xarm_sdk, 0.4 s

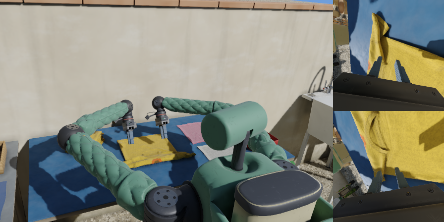R 831 -75 881, -53 0 -85, 85 0 -53, 36. L 830 135 880, -53 0 -85, 85 0 -53, 36. Base. Camera -539 533 1736, 83 -37 -41, -39 -92 5
right.set_servo_cartesian([831.1, -74.7, 881.0, -148.2, 0.0, 90.1])
right.set_gripper_position(274)
left.set_servo_cartesian([829.6, 134.9, 880.5, -148.3, 0.2, 90.2])
left.set_gripper_position(275)
base.move(0.0, 0.0, 0.0)

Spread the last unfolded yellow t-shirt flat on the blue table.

right.set_servo_cartesian([802.1, -73.7, 858.1, -150.8, -0.2, 90.1])
left.set_servo_cartesian([798.1, 133.2, 857.1, -151.0, 0.0, 90.1])
